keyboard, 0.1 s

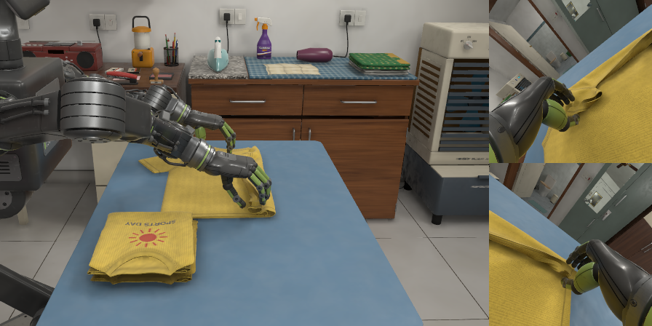R 24 484 992, 36 93 2, 93 -36 4, 30, tips 14 24 125, 21 69 125, 4 69 125, -12 70 122, -28 72 109. L -57 483 1276, 37 93 2, -93 37 -5, 30, tips 15 -24 124, 21 -69 126, 4 -69 126, -12 -70 122, -27 -72 109. Base. Camera 517, 1 37 93, 100 -2 0

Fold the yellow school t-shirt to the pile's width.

R> d2 r1 w1 j1 z3 thumb 1 -2 0 index 0 2 0 middle 0 2 0 ring 0 2 0 little 0 2 0 L> a1 r3 s1 j1
